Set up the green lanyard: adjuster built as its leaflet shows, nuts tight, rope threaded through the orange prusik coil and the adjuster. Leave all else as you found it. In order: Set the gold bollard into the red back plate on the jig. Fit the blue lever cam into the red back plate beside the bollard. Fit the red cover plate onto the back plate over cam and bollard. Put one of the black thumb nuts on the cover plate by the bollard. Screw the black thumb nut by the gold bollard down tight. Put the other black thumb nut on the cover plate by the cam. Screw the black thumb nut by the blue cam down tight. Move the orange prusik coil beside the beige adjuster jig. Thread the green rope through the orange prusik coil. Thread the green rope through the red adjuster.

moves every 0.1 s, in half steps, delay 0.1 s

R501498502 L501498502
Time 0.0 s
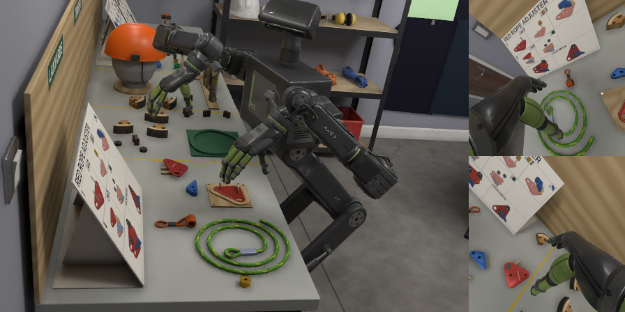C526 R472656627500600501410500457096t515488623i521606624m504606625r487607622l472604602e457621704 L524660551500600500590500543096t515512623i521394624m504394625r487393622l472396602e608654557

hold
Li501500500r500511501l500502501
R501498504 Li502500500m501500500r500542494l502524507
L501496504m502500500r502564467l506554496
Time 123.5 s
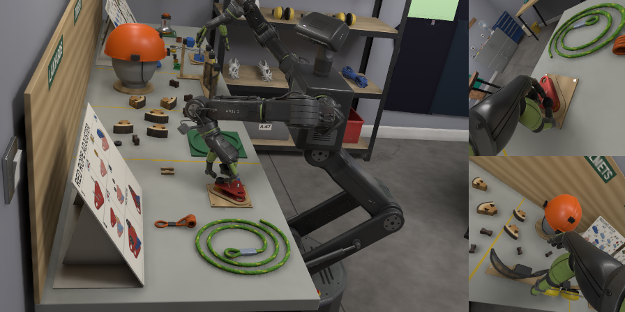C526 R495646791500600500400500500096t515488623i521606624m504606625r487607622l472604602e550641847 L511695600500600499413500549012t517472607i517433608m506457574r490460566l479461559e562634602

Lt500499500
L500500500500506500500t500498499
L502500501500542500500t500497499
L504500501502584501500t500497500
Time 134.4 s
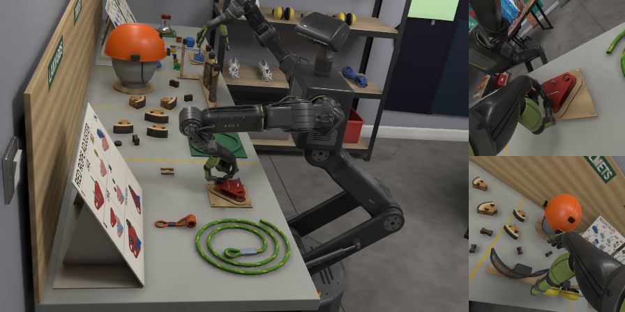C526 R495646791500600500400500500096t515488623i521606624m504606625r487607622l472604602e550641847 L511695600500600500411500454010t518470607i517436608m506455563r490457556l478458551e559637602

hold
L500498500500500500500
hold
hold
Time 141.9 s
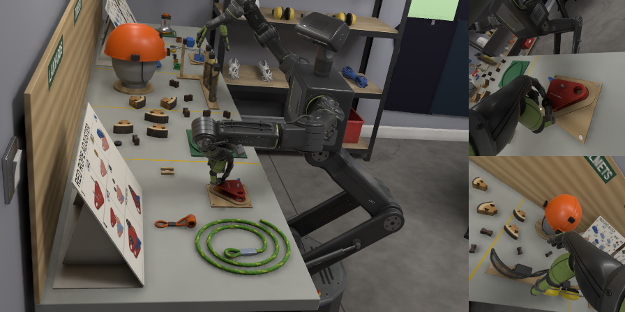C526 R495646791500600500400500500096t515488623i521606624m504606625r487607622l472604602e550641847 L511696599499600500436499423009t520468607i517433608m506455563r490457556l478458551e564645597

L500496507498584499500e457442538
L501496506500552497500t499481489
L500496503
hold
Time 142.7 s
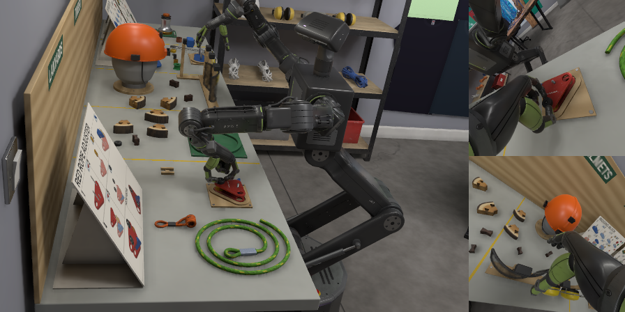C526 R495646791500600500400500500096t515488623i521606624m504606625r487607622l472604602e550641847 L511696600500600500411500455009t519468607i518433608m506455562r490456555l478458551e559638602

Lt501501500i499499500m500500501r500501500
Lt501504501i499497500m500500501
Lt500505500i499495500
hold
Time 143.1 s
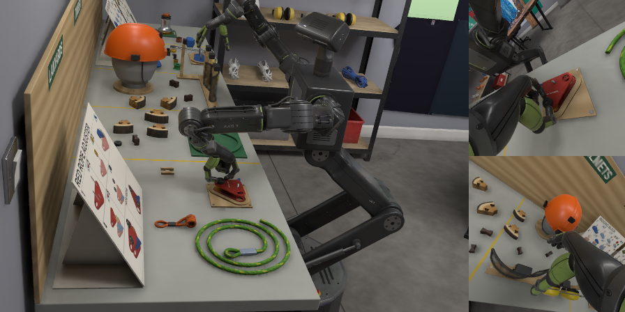C526 R495646791500600500400500500096t515488623i521606624m504606625r487607622l472604602e550641847 L511695600500600500411500455014t520471607i517430608m506455563r490457555l478458551e559638602

Lt499504500i500499500m500501504r500502502l500500502
Lt498503500m500502507r500502506l500501503
Li500501499m500502508r500501505l501502506
L502496501m500500506r500501507l501501504
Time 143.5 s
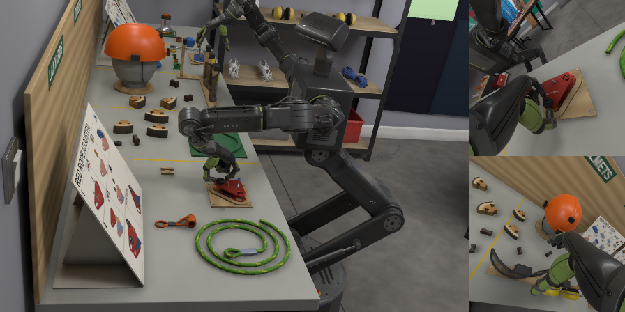C526 R495646791500600500400500500096t515488623i521606624m504606625r487607622l472604602e550641847 L511695600500600500411500455017t518475607i517429608m506457568r490459559l478459553e559638602

L500494503500492500500t499501499m500500504
L500494500500456500500r500500504l500500502e514516488
L501496496500414500500m500500502r500500502e536540469
L502498494501394498500l500500502
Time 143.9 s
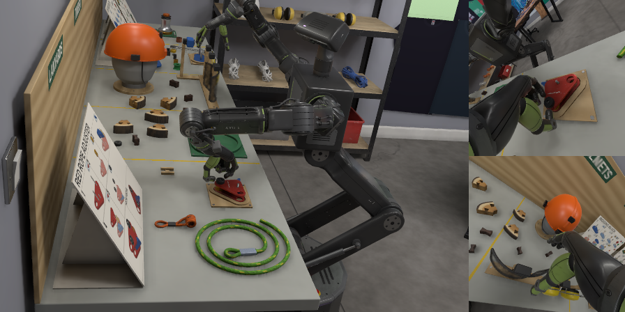C526 R494646791500600500400500500096t515488623i521606624m504606625r487607622l472604602e550641847 L510695600500600499430499429018t517476606i517430608m506457573r490460565l478460557e562641599

L504498495501390498500r500500501l500500501
L504496498501390498500
L504496498501390498500l500501501e598550466
L504498498500390500500
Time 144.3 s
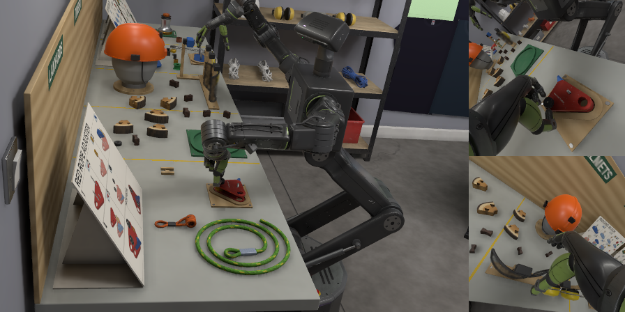C526 R495646791500600500400500500096t515488623i521606624m504606625r487607622l472604602e550641847 L511695599501600499503499400018t517476606i517430608m506457574r490460566l478460559e579649592

L504498498500390500500
L504498501500392500500l501500501
L503498502500390500500
L503498502500390500500
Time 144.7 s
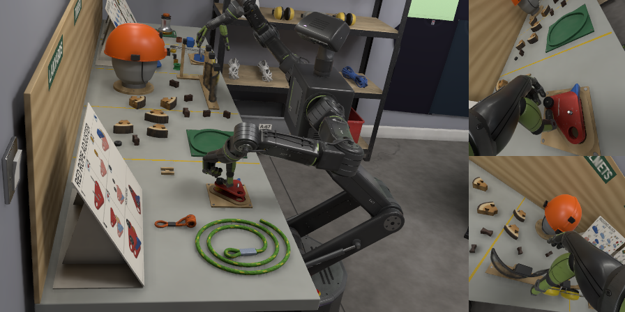C526 R495646791500600500400500500096t515488623i521606624m504606625r487607622l472604602e550641847 L511695599501600499575499434018t517476606i517430608m506457574r490460566l479461560e599662590

L502498504501394498500e554546508
L500500503501398498500
L499500502500398500500
L500502503500398497500
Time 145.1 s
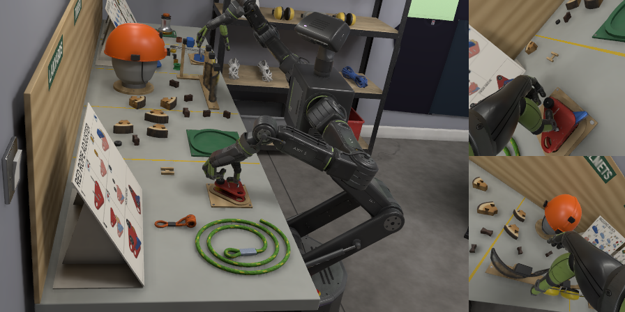C526 R495646791500600500400500500096t515488623i521606624m504606625r487607622l472604602e550641847 L512695599500600500600500504018t517476606i517430608m506457574r490460566l479461560e608668591

L500500503500398497500
L500500503498396499500
L499498504498392499500
L498498503500390497500
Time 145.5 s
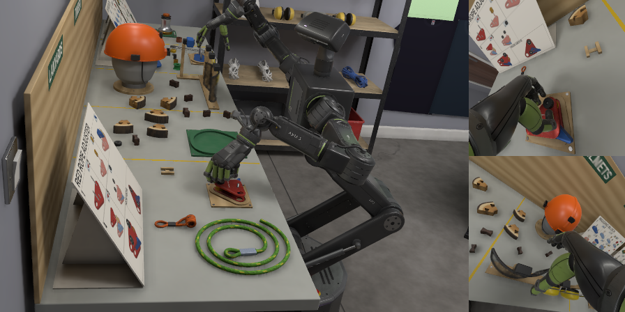C526 R495646791500600500400500500096t515488623i521606624m504606625r487607622l472604602e550641847 L512695600499600500570500572018t517476606i517430608m506457574r490460566l479461560e600662590

L498500503500388497500e401436506
L500500503499388494500
L502496501498388496500e402438522
L499498504501390496500e404438531
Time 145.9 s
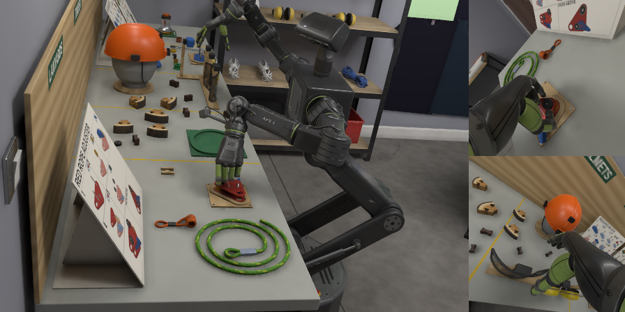C526 R495646791500600500400500500096t515488623i521606624m504606625r487607622l472604602e550641847 L512695600499600500496500600018t517476606i517430608m506457574r490460566l479461560e580650592

L499498504501390496500
L498496503501388496500
L498494503500388497500
L499494502498414499500t500495500i500505500
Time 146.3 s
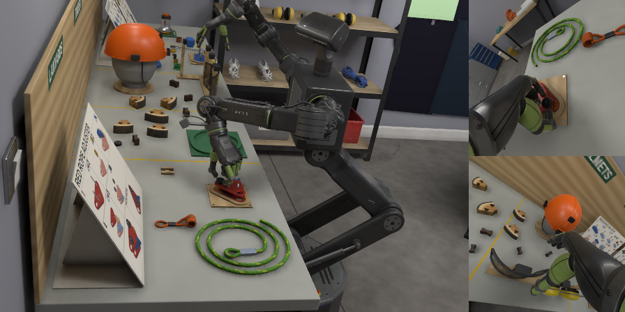C526 R495646791500600500400500500096t515488623i521606624m504606625r487607622l472604602e550641847 L511695601500600500424500565018t517476606i517430608m506457574r490460566l479461560e564637600

L500500500498458499500e480480517
hold
Li500499500
Li500499500
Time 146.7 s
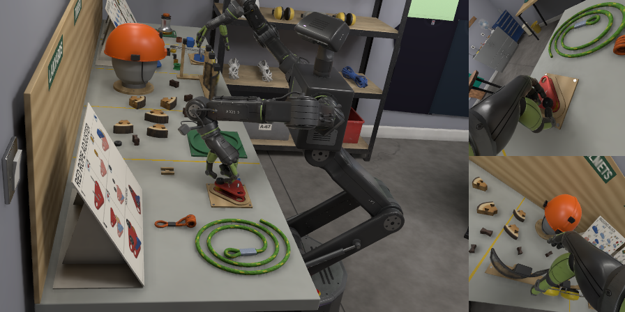C526 R495646791500600500400500500096t515488623i521606624m504606625r487607622l472604602e550641847 L511695601500600499413500549011t517471606i517433607m506457574r490460566l479461560e562634602

Lt500503500i500501500
L502500501500522500500t500500499i501505499m500500499r500500499l500500499
L503500500502562501500m500500498r500500498l500500498
L503500500502592501500i501505499
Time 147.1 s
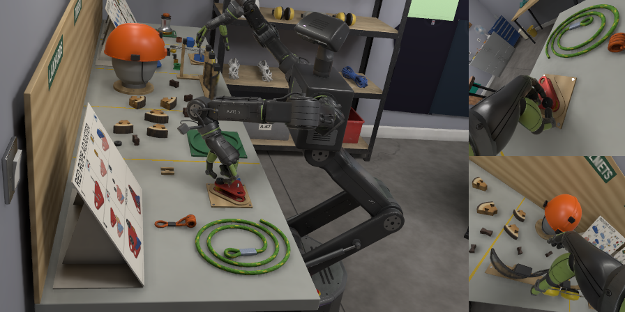C526 R495646791500600500400500500096t515488623i521606624m504606625r487607622l472604602e550641847 L511695601500600500425500566011t517471605i518434607m506457573r490460565l479461559e564634601

L503500500500602503500t500498500i500505499m500500498r500500498l500500498e560510473
L501500498499604502500i500504499e570530467
L500500500499604502500m500500499e580564460
L498502499502604501500t501498500i501504499e583588462
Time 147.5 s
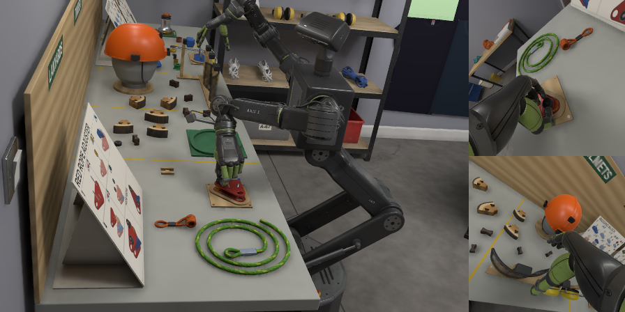C526 R495646791500600500400500500096t515488623i521606624m504606625r487607622l472604602e550641847 L512695600500600500490500600009t517470605i518435607m506457571r490460563l479460557e579642594

L500502497502604501500t501497499i501505498m500500499r500499499
L500500497499604502500t501496499i501506498l500500499
L500500497498604503500t501495498i501507498m500500499
L498500499500604503500t500494498m500500499r500500499
